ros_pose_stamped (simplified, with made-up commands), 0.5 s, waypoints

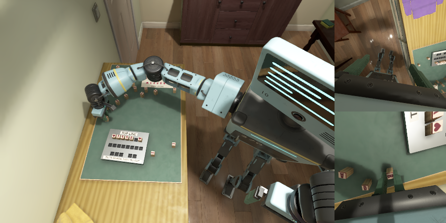R 324 -768 49, 1 0 -100, 91 40 1, 17. L 432 9 446, 0 0 -100, 0 -100 0, 110. Base. Camera 596 -184 949, -46 -29 -84, -54 84 0
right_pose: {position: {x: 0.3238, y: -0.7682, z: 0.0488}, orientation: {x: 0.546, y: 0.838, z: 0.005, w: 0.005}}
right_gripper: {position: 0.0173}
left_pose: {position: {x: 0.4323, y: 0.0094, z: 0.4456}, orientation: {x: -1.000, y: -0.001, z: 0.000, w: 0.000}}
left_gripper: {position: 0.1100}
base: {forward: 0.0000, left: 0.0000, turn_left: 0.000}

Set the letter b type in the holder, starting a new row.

right_pose: {position: {x: 0.3351, y: -0.6849, z: 0.1034}, orientation: {x: 0.542, y: 0.840, z: 0.005, w: 0.006}}
right_gripper: {position: 0.0003}
left_pose: {position: {x: 0.4321, y: 0.0096, z: 0.4458}, orientation: {x: -1.000, y: -0.001, z: 0.000, w: 0.000}}
base: {forward: -0.0001, left: 0.0000, turn_left: 0.000}
